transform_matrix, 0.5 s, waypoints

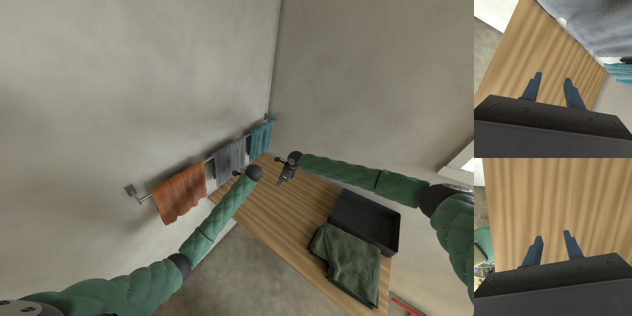R 875 -148 986, 12 25 -96, 96 -29 4, 41. L 816 60 1006, 49 22 -84, 86 -30 42, 44. Base. Head 9 37. Camera 153 9 1705, 78 12 -61, 15 -99 0
right matrix: 0.268 0.956 0.120 0.875 0.923 -0.291 0.251 -0.148 0.275 0.043 -0.961 0.986; gripper: 0.041
left matrix: 0.158 0.857 0.490 0.816 0.930 -0.296 0.219 0.060 0.333 0.421 -0.844 1.006; gripper: 0.044
base: 0.000 0.000 0.000
head: 0.149 0.650

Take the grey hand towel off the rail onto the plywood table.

right matrix: 0.483 0.858 0.173 0.889 0.757 -0.509 0.410 -0.128 0.440 -0.067 -0.896 1.010
left matrix: 0.220 0.646 0.731 0.803 0.788 -0.560 0.257 0.080 0.576 0.519 -0.632 1.040
